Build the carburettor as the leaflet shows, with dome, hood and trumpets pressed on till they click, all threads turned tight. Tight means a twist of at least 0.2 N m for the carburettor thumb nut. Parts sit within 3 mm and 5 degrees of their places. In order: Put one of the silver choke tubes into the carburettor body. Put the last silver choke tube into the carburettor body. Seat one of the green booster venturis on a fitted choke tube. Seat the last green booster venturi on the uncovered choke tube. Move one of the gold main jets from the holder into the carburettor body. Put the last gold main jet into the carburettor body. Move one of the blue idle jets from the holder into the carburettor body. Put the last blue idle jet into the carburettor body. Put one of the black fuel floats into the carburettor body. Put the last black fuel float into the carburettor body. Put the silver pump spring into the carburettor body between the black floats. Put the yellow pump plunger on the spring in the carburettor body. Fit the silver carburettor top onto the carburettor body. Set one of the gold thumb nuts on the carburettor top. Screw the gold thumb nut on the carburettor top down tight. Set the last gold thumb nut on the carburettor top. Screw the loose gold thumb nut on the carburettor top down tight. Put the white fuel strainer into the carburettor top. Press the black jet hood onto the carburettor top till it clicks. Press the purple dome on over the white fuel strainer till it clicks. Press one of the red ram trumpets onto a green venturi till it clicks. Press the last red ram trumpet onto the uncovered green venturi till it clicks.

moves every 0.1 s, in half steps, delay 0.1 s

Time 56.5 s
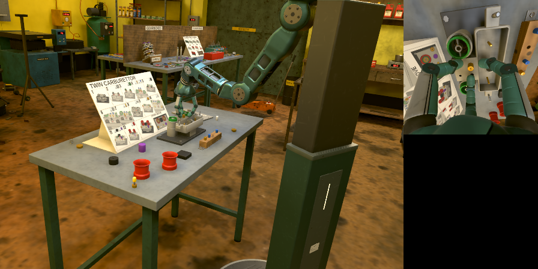C521 R486612613500600500544500410035t500474652i522513653m478513653e546571561

R524468470
R541482447
R556498429
R561512420500498500500
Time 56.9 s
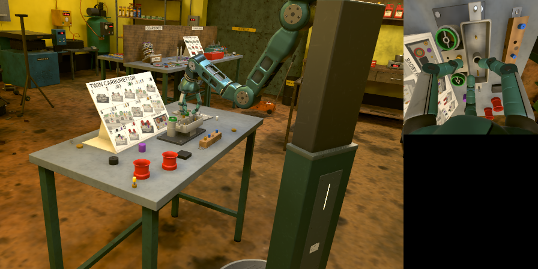C521 R493607604499600500545501411035t500474652i522513653m478513653e553576555

R564524417498496499500
R562534418
R556544427499498497500
R551550436
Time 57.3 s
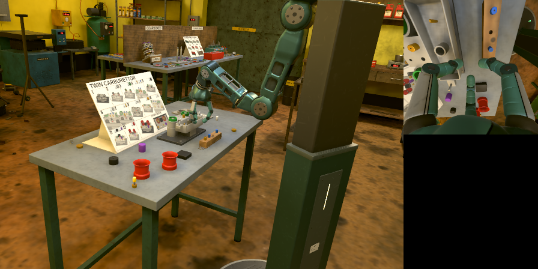C521 R504613589499600500546500411035t500474652i522513653m478513653e565580546

R539544451
R526530465
R513516481500498500500
hold
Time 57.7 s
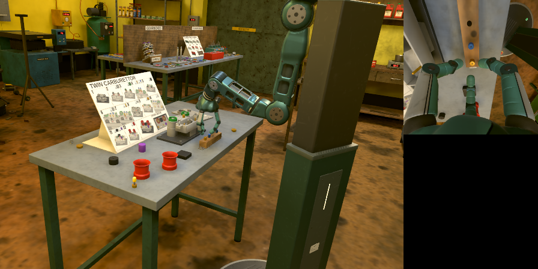C521 R512621579500600500547500412035t500474652i523513653m478513653e577582539

hold
hold
hold
R500512500t500503500i497499500m503498500
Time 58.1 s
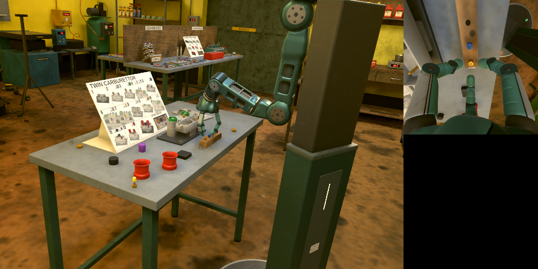C521 R512621579500600500547500412035t500474652i522513653m478513653e578582538

R499524502t500505500i496497500m505497500
R499530502t500505500
R500528500t500505500i495497500m505497500
R501518498t500505500i495497500m505497500
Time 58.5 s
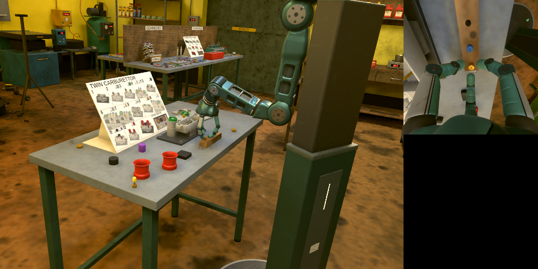C521 R512626579500600500547500412024t500480652i518510653m483510653e579582538

Rt500505500i495497500m505497500
Rt500505500i495497500m505497500
Rt500505500i495497500m505497500
Rt500505500i495497500m505497500
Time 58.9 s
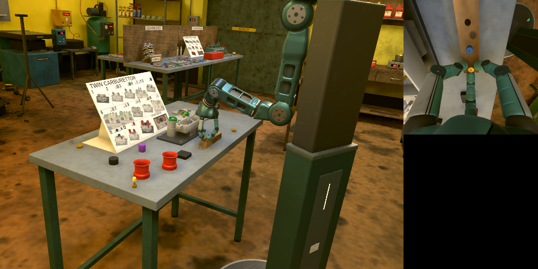C521 R512627579500600500547500412013t500485652i513508653m488507653e580582538

Rt500505500i499499499m502499499
R500498500t500503498i495497497m505497497
R500482500t500505496i491495494m509495494
R499462502t500508495i487493493m513493492
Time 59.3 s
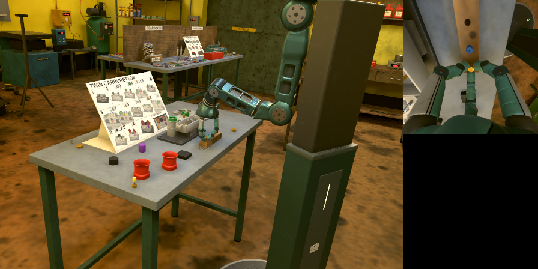C521 R512627579500600500547500412009t500487653i512507653m489506653e580582538

R497446503m512493493
R493438508
R477438523498496499500
R460442539498492499500
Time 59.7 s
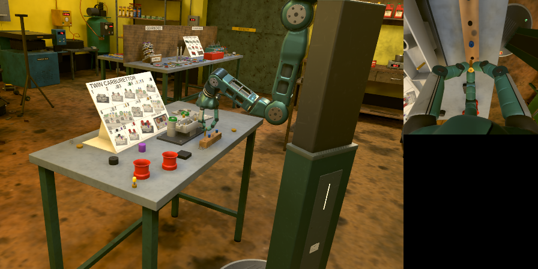C521 R510614581500600500548500412008t500488652i511506652m490506652e574582541

R445444552500488500500
R437446562500486500500
R430456568500486500500
R428472569500486500500
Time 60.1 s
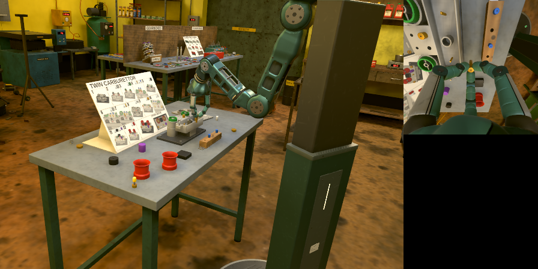C521 R499604592500600500555500417008t500488652i511506652m490506652e561579548

R428488569500486500500
R434498565502486501500
R451512548501490503500
R471522526501494503500
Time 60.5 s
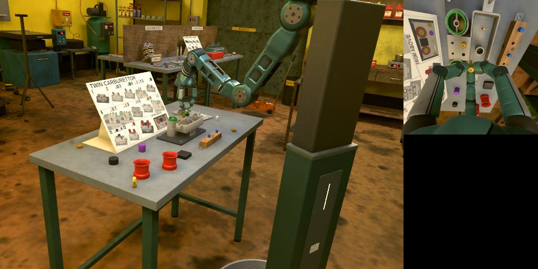C521 R484602606501600499564499423008t500488652i511506652m490506652e545571560

R490518509
hold
hold
R500500500
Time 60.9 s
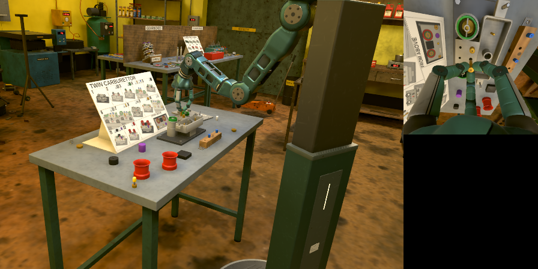C521 R482604608500600500565500424008t500488652i511506652m490506652e545571561

hold
R498506499
R499510497
R499516496
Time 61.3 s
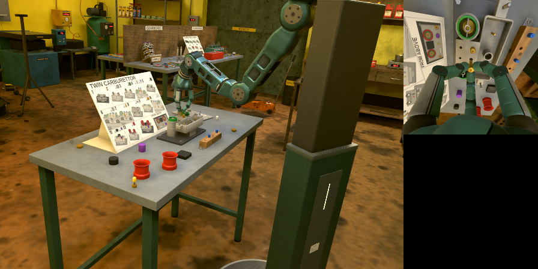C521 R482606608500600500565500424008t500488652i511506652m490506652e545571560

R499518497
R498520499
R500524500
R500526500
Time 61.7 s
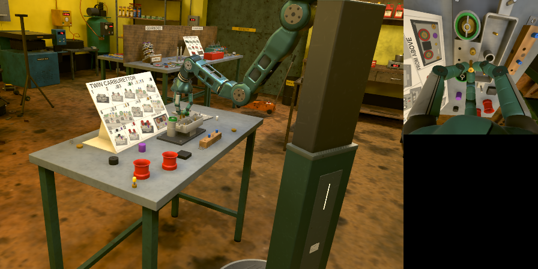C521 R482610607500600500565500424008t500488652i511506652m490506652e546572560

R500524500
R500516500
hold
hold
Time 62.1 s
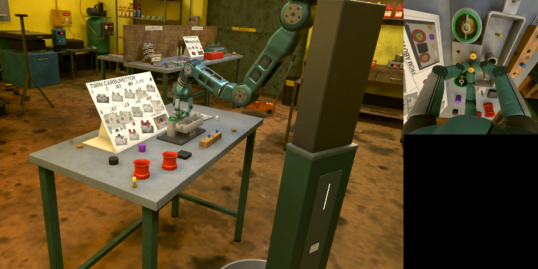C521 R482613607500600500564500424008t500488652i511506652m490506652e547572559

hold
Rt500504498i494497497m506497497
Rt500501500i499500500m501500500
Rt500499500i501500500m499500500
Rt500498500i501501500m499501500
Rt500498499i502501499m498501499
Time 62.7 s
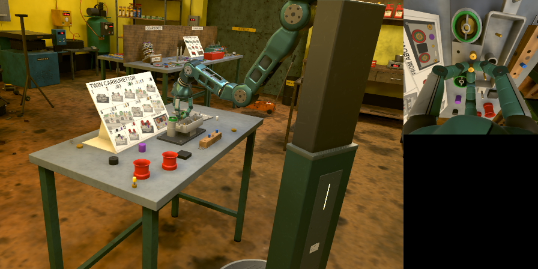C521 R482613607500600500564500424011t500487652i512507653m489507653e547572559

Rt500497499i502501499m498501499
Rt500498500
Rm498501500
R503488499500502500500t500499501
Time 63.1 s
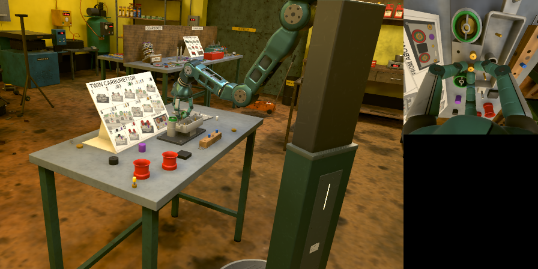C521 R482613607500600500565500424015t500484652i514508652m487508652e547572559

R505470498500504500500
R505466498500504500500m499501500
R503480497
hold
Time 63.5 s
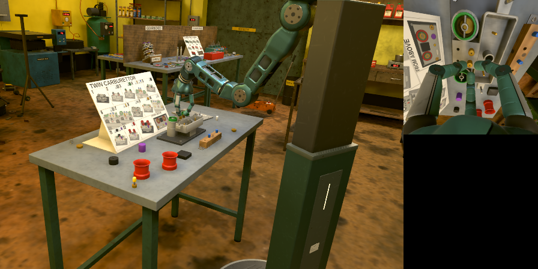C521 R483608607500600500563500422018t500483652i515508652m485509652e547572559

R500500500
hold
R513498494500510500500t500494500i506503500m495503500
R534494483500524500500t500492500i508504500m493504500
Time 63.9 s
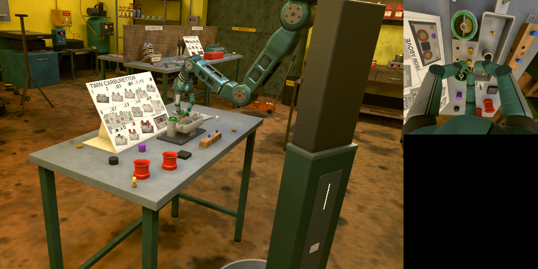C521 R483608607500600500562500422018t500482653i515508652m485509652e547572559

R551496472500534500500
R557502467500540500500
R557510466500540500500
R557514467498540499500
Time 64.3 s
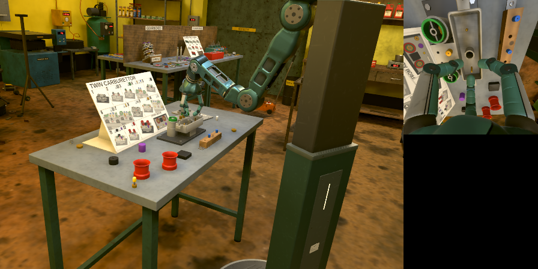C521 R493608601499600500541501409034t500475652i522513652m478513652e552576555

R556520469499540497500
R556528469499540497500
R557536467500540500500
R557540467500540500500
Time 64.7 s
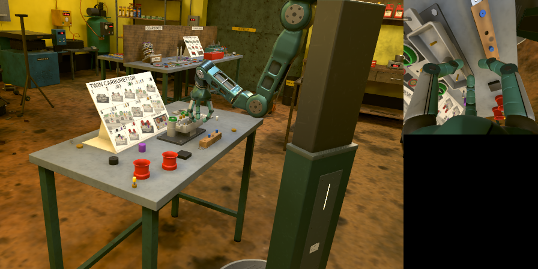C521 R505613594500600500513500401034t500475652i522513652m478513652e560579548

R551540470501536498500
R543532475501530498500
R529522485498520499500
R513510494498510499500
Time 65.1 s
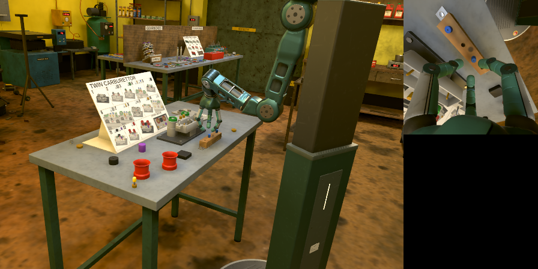C521 R515620588500600501488501401034t500475652i522513652m478513652e569581543

hold
hold
hold
R501512498t500505500i497498500m504498500
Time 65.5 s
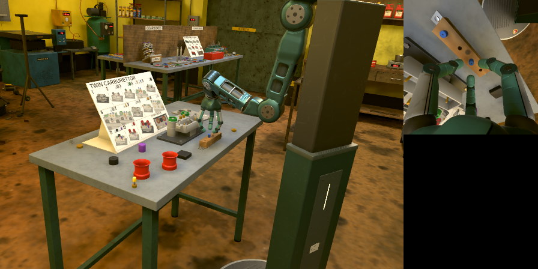C521 R516621588500600500486500401034t500475652i522513652m478513652e571581542

R503526499
R503532499t500505500i497498500m504498500
R500528500t500505500i496498500m504498500
R500516500t500505500m504498500
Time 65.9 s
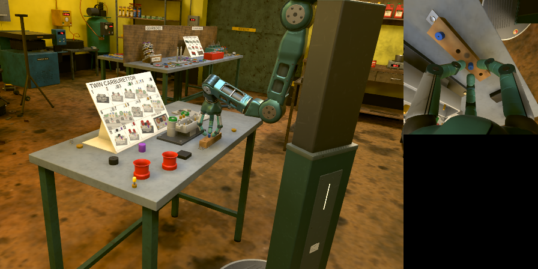C521 R516626588500600500486500401025t500480653i519511652m482511652e572582542

Rt500505500i496498500m504498500
Rt500505500i496498500m504498500
Rt500505500i496498500m504498500
Rt500505500i496498500m504498500
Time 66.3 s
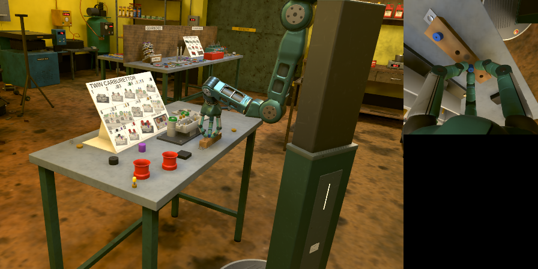C521 R516627588500600500486500401013t500488653i514508652m487508652e572582542

Rt500505500i496498500m504498500
R500496500t500501500i496498500m504497500
R500482500t500503498i497498498m503498498
R500464500t500506496i493496495m507496495
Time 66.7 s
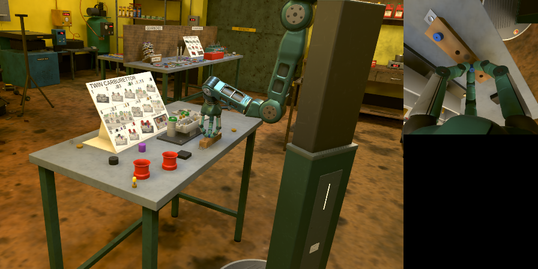C521 R517627588500600500486500401009t500489653i513507653m489507653e572582542

R497448501t500510495i489494493m511494493
R492440504500502500500
R476440514500506500500
R457444525500512500500t500508496
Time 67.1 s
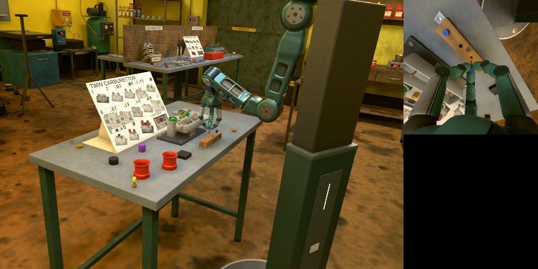C521 R515616588500600500485500401007t500491652i512507652m489506652e569581543

R438446535501516498500
R425446541501518498500
R420450545500520500500
R417458546500522500500
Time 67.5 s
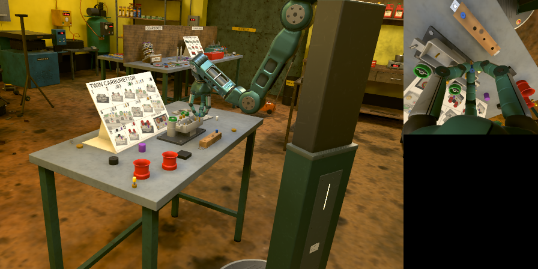C521 R502604596500600500474500404007t500491652i512507652m489506652e553577551

R416468548500524500500
R414478548500524500500
R417498546499522502500
R425516541501518503500
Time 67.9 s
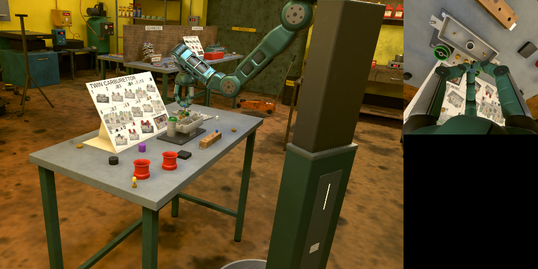C521 R482599607500600500456500410007t500491652i512507652m489506652e530561563

R452530527502512501500
R478534513500506500500
R495526502
R500508500501502503500
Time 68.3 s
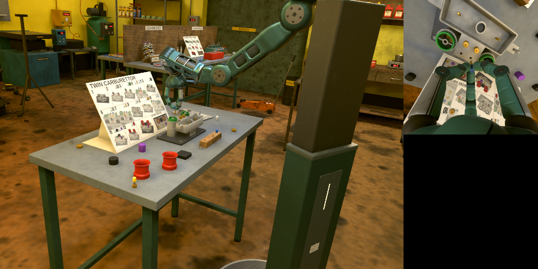C521 R476604611501600500451500413007t500491652i512507652m489506652e525555566

hold
hold
R502508501
R502514501
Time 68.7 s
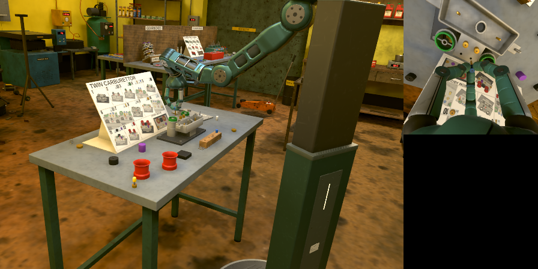C521 R476605611500600500450500413007t500491652i512507652m489506652e525556566

R502518501
R502518501
R502522501
R502526501
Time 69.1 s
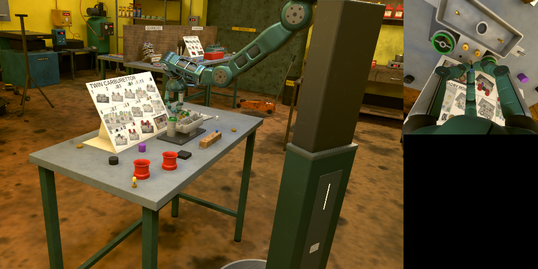C521 R476609611500600500450500413007t500491652i512507652m489506652e526556566

R502526501
R500520500
R500512500
hold
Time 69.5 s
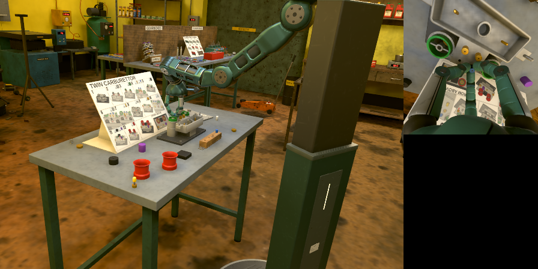C521 R476613611500600500450500413007t500491652i512507652m489506652e526557566

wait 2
Rt500504498i495497497m505497497
R500498500t500501500i499500500m501500500
Rt500499500i501500500m499500500
Rt500498500i501501500m499501500
Rt500498499i502501499m498501499
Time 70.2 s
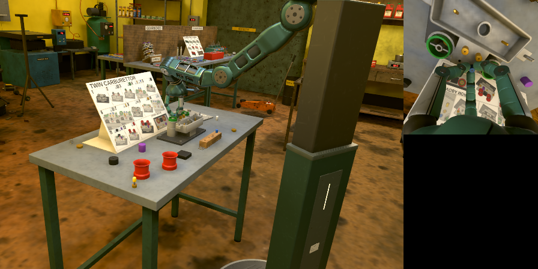C521 R476613611500600500450500413010t500489653i513508652m488507652e526557566

Rt500497500i502501500m498501500
Ri502501500m498501500
Rt500496500
R502490501i500500501
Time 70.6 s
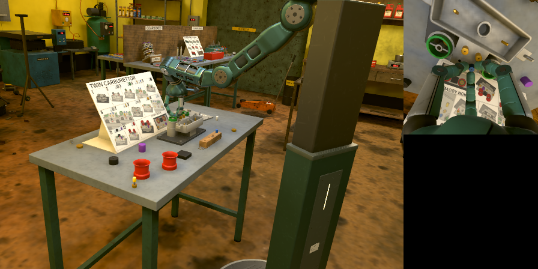C521 R476613611500600500450500413015t500486653i515509652m486508652e526557566

R504474499
R504470499t500499500
hold
R500496500
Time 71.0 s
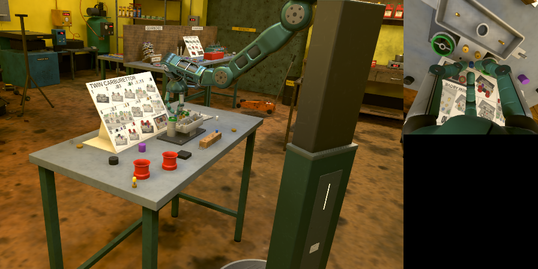C521 R477609611500600500450500413017t500483652i515509653m486508652e526557565

hold
hold
R527492497500498500500t500494500i504503499m495503500
R555484495t500491500i507504499m492505500
R582490492
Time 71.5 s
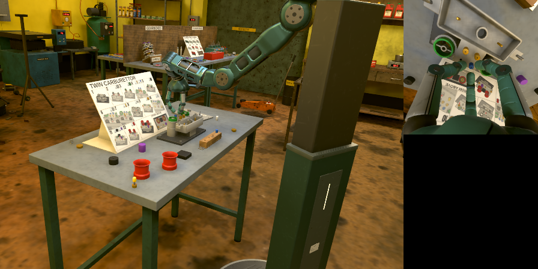C521 R482607611500600500451500413026t500478652i518510652m482510652e531561564

R595502490500498500500
R604512489
R602518488
R598524489499498497500
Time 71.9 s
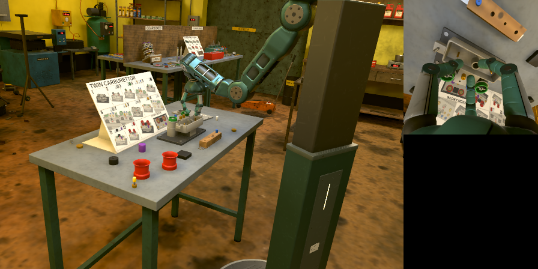C521 R502609608499600501452500412034t500474652i522513652m478513652e547572559

R593532489
R586542491
R577548492500498500500
R558540493
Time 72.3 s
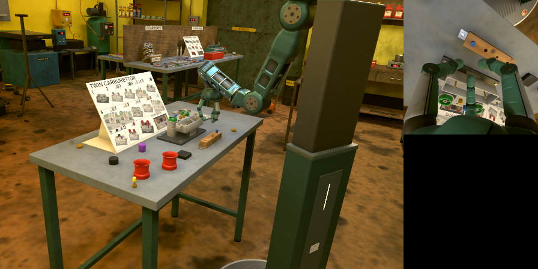C521 R520617606500600500453500412034t500474652i522513652m478513652e562579552

R540528495
R518516498
hold
hold
